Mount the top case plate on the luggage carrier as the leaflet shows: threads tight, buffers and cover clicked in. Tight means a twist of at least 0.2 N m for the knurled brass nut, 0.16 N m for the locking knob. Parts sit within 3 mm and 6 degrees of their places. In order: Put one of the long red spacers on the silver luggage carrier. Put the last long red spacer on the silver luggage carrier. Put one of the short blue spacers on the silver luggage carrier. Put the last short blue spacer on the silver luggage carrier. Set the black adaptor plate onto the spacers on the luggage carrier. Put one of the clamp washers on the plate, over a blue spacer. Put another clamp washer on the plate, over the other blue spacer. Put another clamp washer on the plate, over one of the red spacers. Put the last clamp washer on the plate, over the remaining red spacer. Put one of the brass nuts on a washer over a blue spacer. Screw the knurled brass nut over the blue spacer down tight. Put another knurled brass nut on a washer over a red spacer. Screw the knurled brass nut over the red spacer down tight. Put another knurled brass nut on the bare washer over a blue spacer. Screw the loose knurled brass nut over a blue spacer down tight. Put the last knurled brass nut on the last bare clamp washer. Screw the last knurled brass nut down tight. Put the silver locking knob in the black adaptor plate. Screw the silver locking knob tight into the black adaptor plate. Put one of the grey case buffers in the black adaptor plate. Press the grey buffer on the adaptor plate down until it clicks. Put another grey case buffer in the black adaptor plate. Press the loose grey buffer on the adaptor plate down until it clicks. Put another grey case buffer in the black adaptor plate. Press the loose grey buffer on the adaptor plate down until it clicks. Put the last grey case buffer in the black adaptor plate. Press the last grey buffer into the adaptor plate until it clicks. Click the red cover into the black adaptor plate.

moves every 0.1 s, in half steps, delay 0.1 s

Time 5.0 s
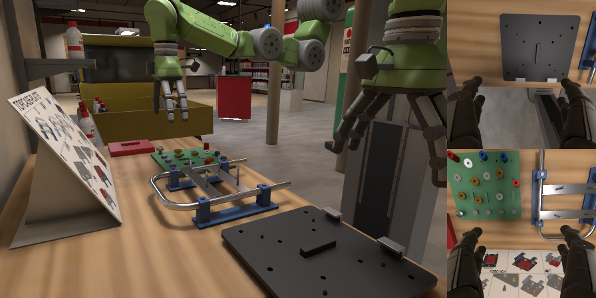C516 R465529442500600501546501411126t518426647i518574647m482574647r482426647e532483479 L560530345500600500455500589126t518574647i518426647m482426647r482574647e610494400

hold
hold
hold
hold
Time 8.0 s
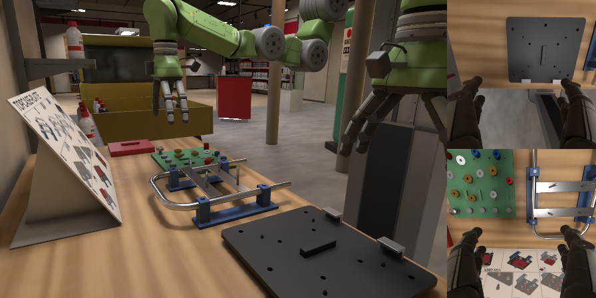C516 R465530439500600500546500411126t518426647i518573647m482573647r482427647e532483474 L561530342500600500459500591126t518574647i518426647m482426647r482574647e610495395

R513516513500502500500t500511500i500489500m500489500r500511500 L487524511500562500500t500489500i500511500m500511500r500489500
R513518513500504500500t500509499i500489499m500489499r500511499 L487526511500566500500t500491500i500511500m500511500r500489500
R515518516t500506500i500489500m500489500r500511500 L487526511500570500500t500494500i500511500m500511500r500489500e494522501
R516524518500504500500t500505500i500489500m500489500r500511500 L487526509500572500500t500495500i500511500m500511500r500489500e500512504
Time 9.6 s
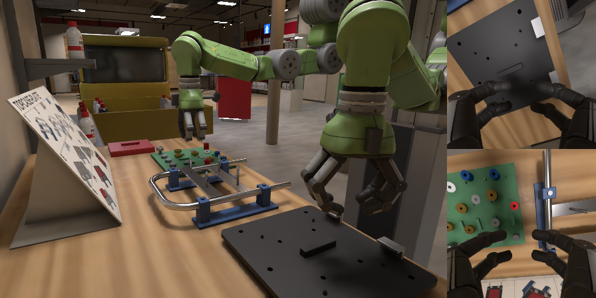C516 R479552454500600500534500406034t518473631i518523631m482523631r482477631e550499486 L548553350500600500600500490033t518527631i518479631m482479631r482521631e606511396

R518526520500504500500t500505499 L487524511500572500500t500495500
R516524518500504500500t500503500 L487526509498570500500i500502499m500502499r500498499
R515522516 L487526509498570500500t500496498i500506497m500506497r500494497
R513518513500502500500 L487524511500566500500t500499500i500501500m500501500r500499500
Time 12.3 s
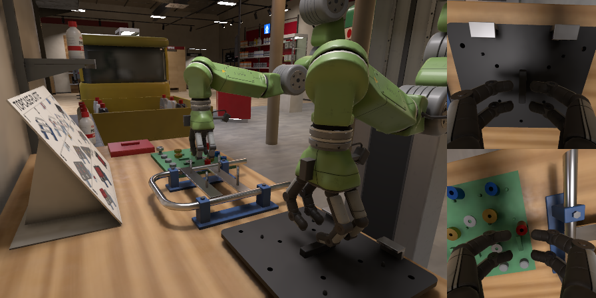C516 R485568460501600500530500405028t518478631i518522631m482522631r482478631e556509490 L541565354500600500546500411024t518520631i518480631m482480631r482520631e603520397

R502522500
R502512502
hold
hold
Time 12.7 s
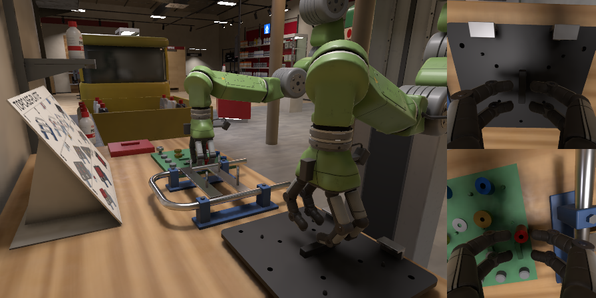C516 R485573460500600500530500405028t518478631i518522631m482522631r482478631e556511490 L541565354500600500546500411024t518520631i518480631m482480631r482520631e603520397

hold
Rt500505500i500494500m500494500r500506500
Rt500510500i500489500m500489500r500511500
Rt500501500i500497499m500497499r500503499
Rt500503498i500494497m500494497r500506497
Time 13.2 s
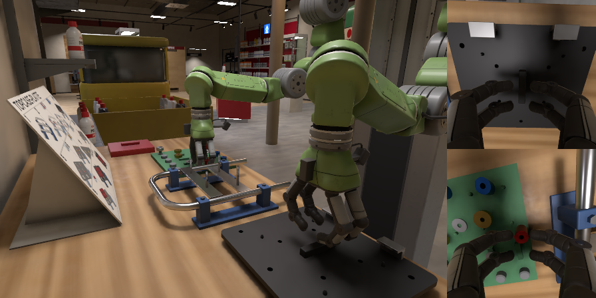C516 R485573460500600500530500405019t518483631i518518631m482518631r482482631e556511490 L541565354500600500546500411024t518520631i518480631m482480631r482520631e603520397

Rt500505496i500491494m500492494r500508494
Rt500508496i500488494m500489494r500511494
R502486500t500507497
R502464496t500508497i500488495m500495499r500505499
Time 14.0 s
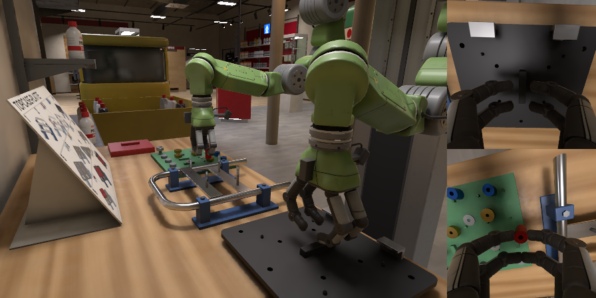C516 R486562457500600500530500405013t518485630i518514630m482506627r482494627e556507489 L541565354500600500546500411024t518520631i518480631m482480631r482520631e603520397

R535442415
R540466401
R545486394e494488455
R545496392e495490453
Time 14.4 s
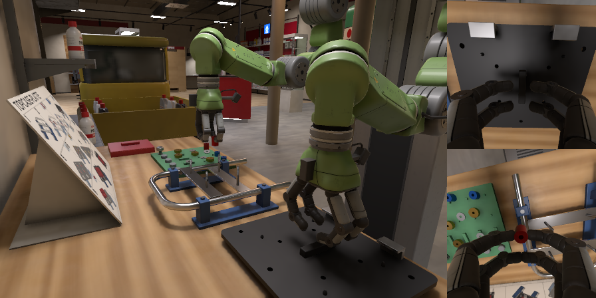C516 R494549438500600501530501405013t518485630i518515630m482506627r482494627e555502480 L541565354500600500546500411024t518520631i518480631m482480631r482520631e603520397

R545500394498502500500
R544504398
R539506407
R532506425 L502498502
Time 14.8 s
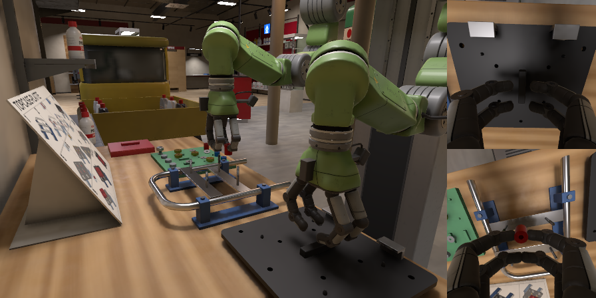C516 R501550418500600501529501404013t518485630i518514630m482506627r482494627e554501472 L541565354500600500546500411024t518520631i518480631m482480631r482520631e603520397

R521504452
R510502479
hold
hold
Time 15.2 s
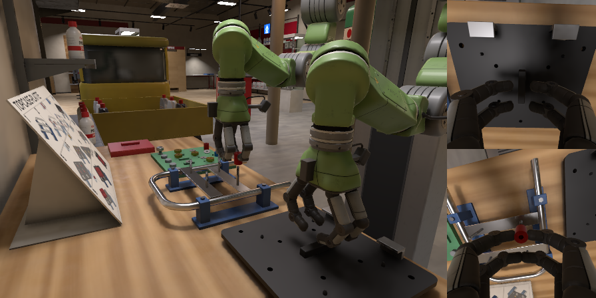C516 R506551406500600500529500404013t518485630i518514630m482506627r482494627e554501466 L541565354500600500546500411024t518520631i518480631m482480631r482520631e603520397

hold
hold
R500502502
R500506502
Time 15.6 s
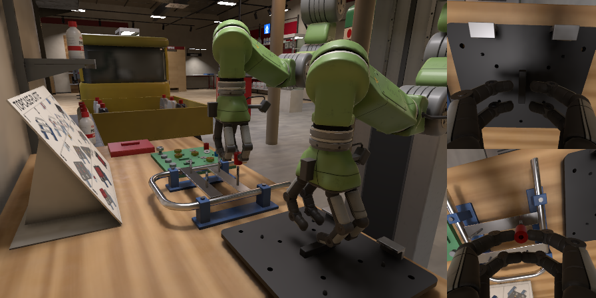C516 R506551407500600500529500404013t518485630i518514630m482506627r482494627e554501466 L541565354500600500546500411024t518520631i518480631m482480631r482520631e603520397

R502510502
R502514504
R502520504
R502524502t500507496i500487493
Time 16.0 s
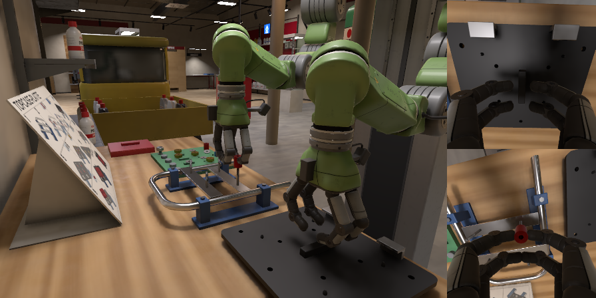C516 R506553407500600500529500404013t518485630i518514630m482506627r482494627e554502466 L541565354500600500546500411024t518520631i518480631m482480631r482520631e603520397

R502524502
R502520502
R500512502
hold
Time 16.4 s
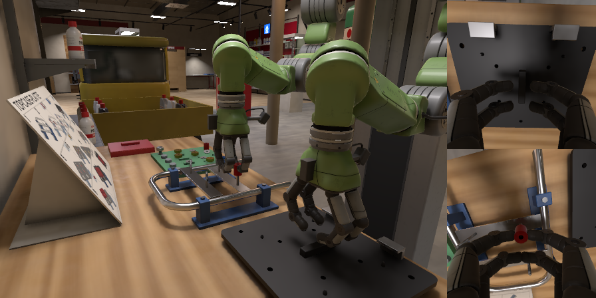C516 R506559407500600500529500404013t518485630i518514630m482506627r482494627e554505466 L541565354500600500546500411024t518520631i518480631m482480631r482520631e603520397

R502500502
hold
hold
hold
R502512502
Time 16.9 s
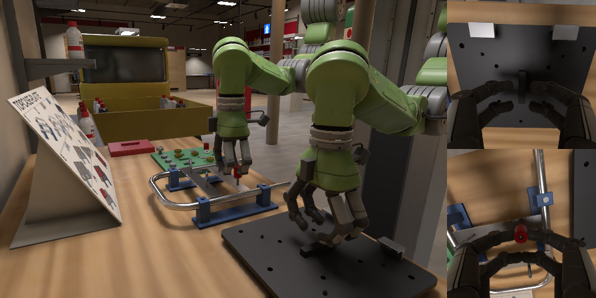C516 R506559407500600500529500404013t518485630i518514630m482506627r482494627e554505466 L541565354500600500546500411024t518520631i518480631m482480631r482520631e603520397

R502524502
R502526502
R500518502
R500510502
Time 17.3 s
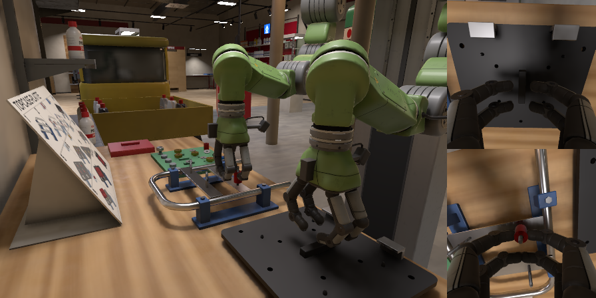C516 R506563407500600500529500404013t518485630i518514630m482506627r482494627e554507467 L541565354500600500546500411024t518520631i518480631m482480631r482520631e603520397

hold
hold
Rt500506497i500490494m500497498r500503498
Rt500502499i500496498m500499499r500501499
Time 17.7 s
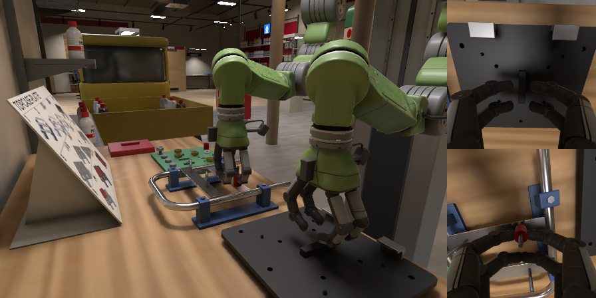C516 R506564407500600500529500404013t518485630i518514630m482506627r482494627e554507467 L541565354500600500546500411024t518520631i518480631m482480631r482520631e603520397

Rt500499500i500501500m500501500r500499500
Rt500499500i500501500
Rt500498500i500502500m500502500r500498500
R502500502t500498500i500502500m500503500r500497500
Rt500494500i500505500m500508501r500492501
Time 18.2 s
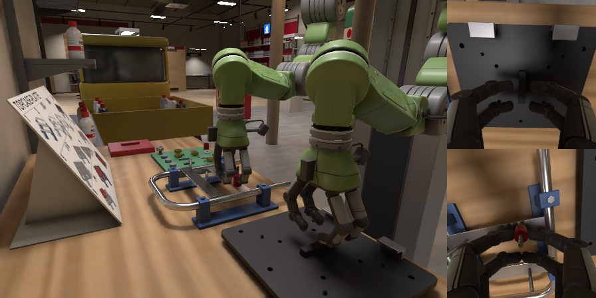C516 R506564407500600500529500404017t518483631i518516631m482508627r482492627e554507467 L541565354500600500546500411024t518520631i518480631m482480631r482520631e603520397

Rt500494500i500507500m500511503r500489503
Rt500497500i500504500m500510503r500490503
Rm500507502r500493502
Rm500504501r500496501
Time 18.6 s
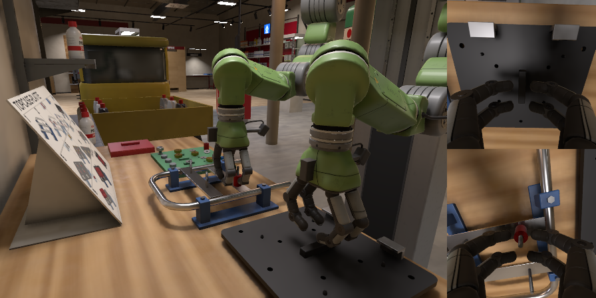C516 R506564407500600500529500404029t518478631i518522631m482519630r482481630e554507467 L541565354500600500546500411024t518520631i518480631m482480631r482520631e603520397

hold
R502494502
R502470502
R499444508
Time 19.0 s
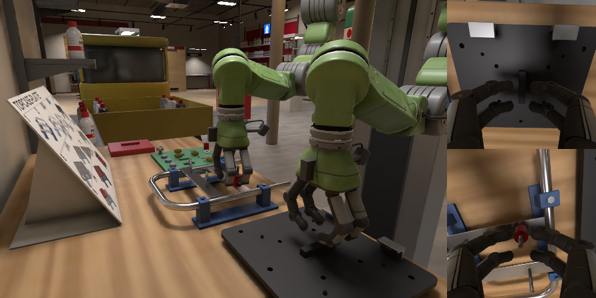C516 R506564407500600500529500404028t518478631i518522631m482521630r482479630e554507467 L541565354500600500546500411024t518520631i518480631m482480631r482520631e603520397

R492438535500496500500
R485450571500494500500
R478472598500492500500e511488553 Le498502498
R475490614502492498500
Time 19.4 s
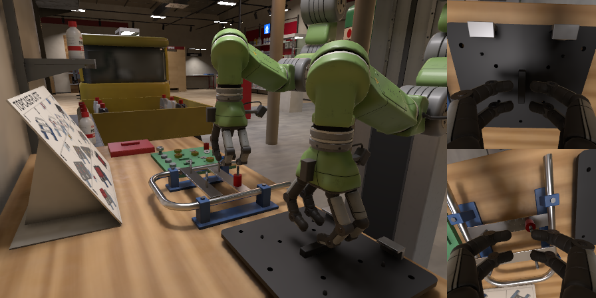C516 R503552416499600499532499405028t518478631i518522631m482521630r482479630e556504474 L541565354500600500546500411024t518520631i518480631m482480631r482520631e603520397

R474500620502492498500
R472502620502492500500
R472502618502490500500
R474504616502490500500
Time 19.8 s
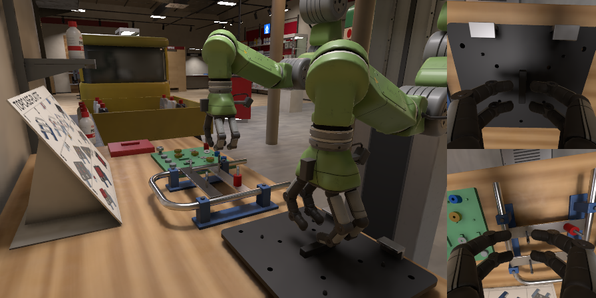C516 R498552437500600499537499407028t518478631i518522631m482521630r482479630e559504484 L541565354500600500546500411024t518520631i518480631m482480631r482520631e603520397

R475510614502492500500
R475514612504492500500
R475520608504492500500
R476522604502492500500
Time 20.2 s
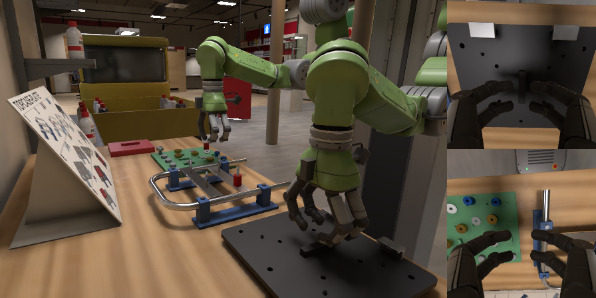C516 R493554461500600499543499410028t518478631i518522631m482521630r482479630e563505492 L541565354500600500546500411024t518520631i518480631m482480631r482520631e603520397

R478526600502492500500e502502522
R478528598502492500500e500500520
R480530599502492500500e494504518
R480530597502492500500e490506517
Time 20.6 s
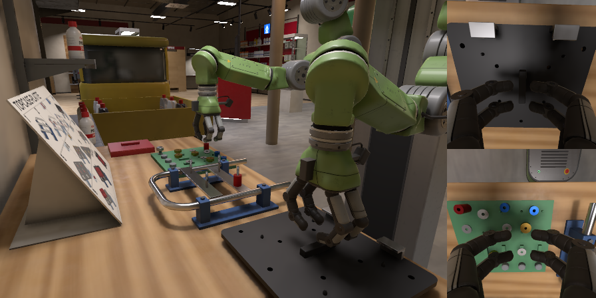C516 R487559484500600499549499413028t518478631i518522631m482521630r482479630e563505498 L541565354500600500546500411024t518520631i518480631m482480631r482520631e603520397

R478528596502492502500e486506519
R479526594502492502500e482506518
R482524583e482504516
R486518565502496500500
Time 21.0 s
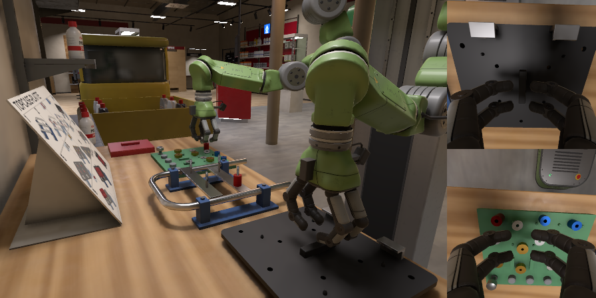C516 R484565502500600499553499415028t518478631i518522631m482521630r482479630e561506501 L541565354500600500546500411024t518520631i518480631m482480631r482520631e603520397

R492508537
R501502514
hold
hold
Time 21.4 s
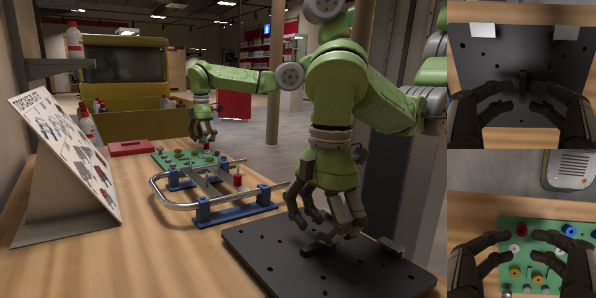C516 R481568511500600500555500416028t518478631i518522631m482521630r482479630e558506503 L541565354500600500546500411024t518520631i518480631m482480631r482520631e603520397

hold
hold
R500512500
R500524500
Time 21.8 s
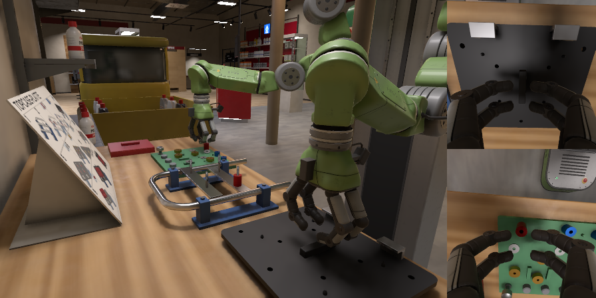C516 R481568511500600500555500416028t518478631i518522631m482521630r482479630e558507503 L541565354500600500546500411024t518520631i518480631m482480631r482520631e603520397

R502526498
R502520498
R502512500
hold
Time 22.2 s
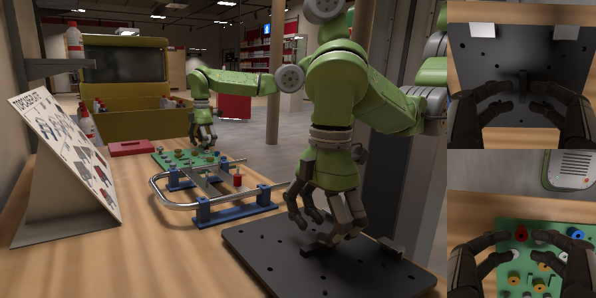C516 R481573510500600500555500416028t518478631i518522631m482521630r482479630e558509503 L541565354500600500546500411024t518520631i518480631m482480631r482520631e603520397

hold
hold
Rt500506500i500494500m500495501r500505501
Ri500489500m500490501r500510501
Rt500505500m500493500r500507500
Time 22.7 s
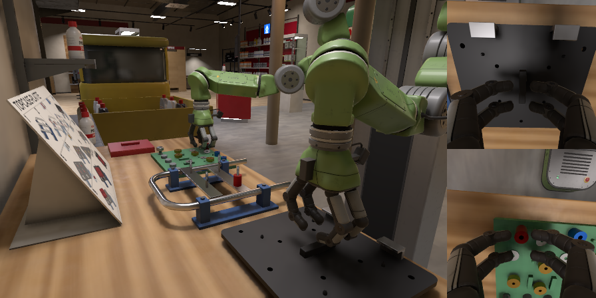C516 R481573510500600500555500416026t518479631i518521631m482521630r482479630e558509503 L541565354500600500546500411024t518520631i518480631m482480631r482520631e603520397

Rt500503500i500495500m500494500r500506500
Rt500500499i500498498m500498498r500502498
Rt500503497i500493495m500494496r500506496
Rt500506496i500489493m500491494r500509494
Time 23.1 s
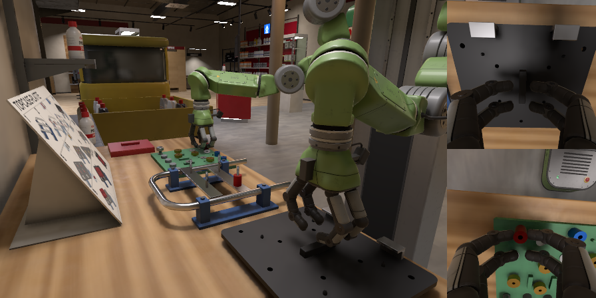C516 R481573510500600500555500416016t518483631i518515632m482513631r482487631e558509503 L541565354500600500546500411024t518520631i518480631m482480631r482520631e603520397

Rt500507496i500489494m500491495r500509495
R503488494t500509496i500487494m500492497r500508497
R503470486
R508458465
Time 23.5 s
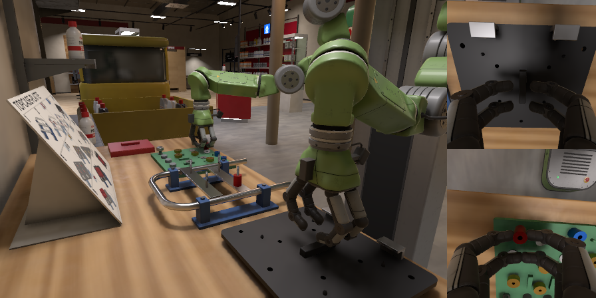C516 R481572510500600500555500416014t518484630i518514630m482506627r482494627e559508502 L541565354500600500546500411024t518520631i518480631m482480631r482520631e603520397

R514454437t500509496i500486493
R516454417
R517454411
R517456411498500500500
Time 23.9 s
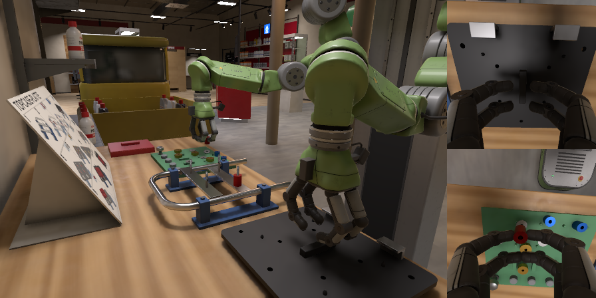C516 R483563498500600501555501416014t518484630i518514631m482506628r482494627e561506500 L541565354500600500546500411024t518520631i518480631m482480631r482520631e603520397

R517456411
R519458409t500507496i500487493m500495497r500505497
R519462405t500507497m500495498r500505498e492482477
R520470399i500488494e489484473
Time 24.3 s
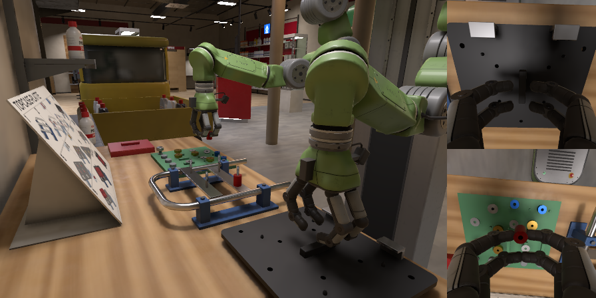C516 R486554479499600500555501416014t518484630i518514631m482506628r482494627e561504496 L541565354500600500546500411024t518520631i518480631m482480631r482520631e603520397

R520476395m500496498r500504498e485490470
R521484392e481496464
R521492388t500506497e480498460
R519498387i500489494r500503498e478498456
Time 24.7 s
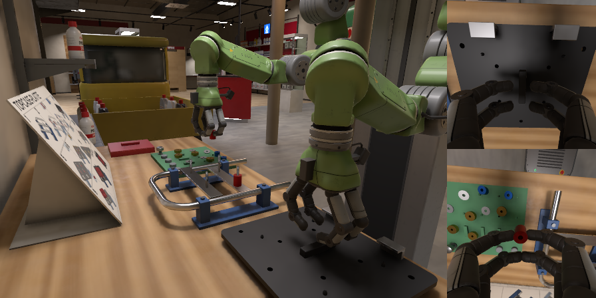C516 R490550457500600501555501416014t518484630i518514631m482506628r482494628e559501490 L541565354500600500546500411024t518520631i518480631m482480631r482520631e603520397

R519502391m500497498
R518504403
R516506421
R511506449
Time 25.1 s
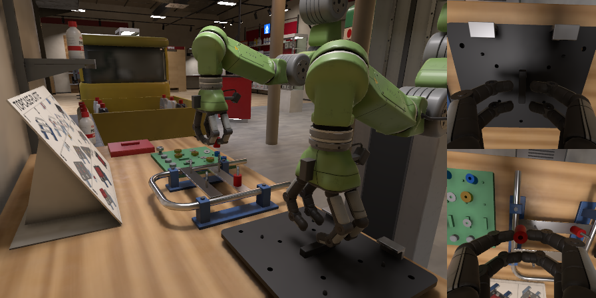C516 R494550432500600501555501416014t518484630i518514631m482506628r482494628e554501478 L541565354500600500546500411024t518520631i518480631m482480631r482520631e603521397

R506504479
hold
hold
hold
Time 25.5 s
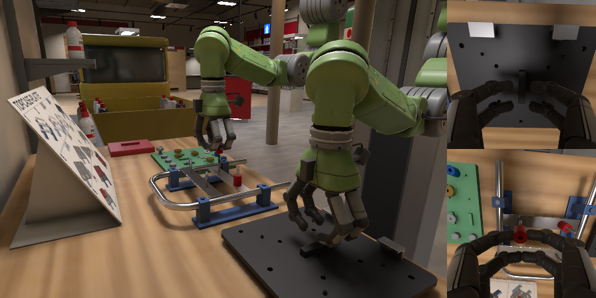C516 R495551428500600500555500416014t518484630i518514631m482506628r482494628e553501477 L541565354500600500546500411024t518520631i518480631m482480631r482520631e603521397

R500498502
hold
hold
R500498502
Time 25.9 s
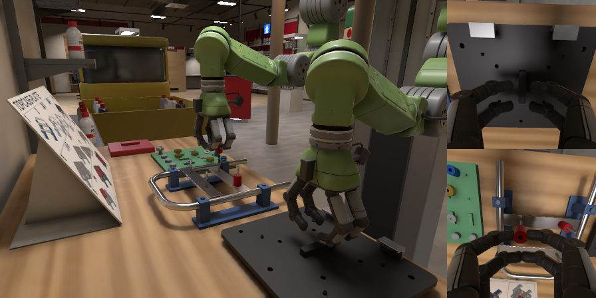C516 R495551428500600500555500416014t518484630i518514631m482506628r482494628e553501477 L541565354500600500546500411024t518520631i518480631m482480631r482520631e603521397

hold
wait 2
R502504500
R502508500
R502512500
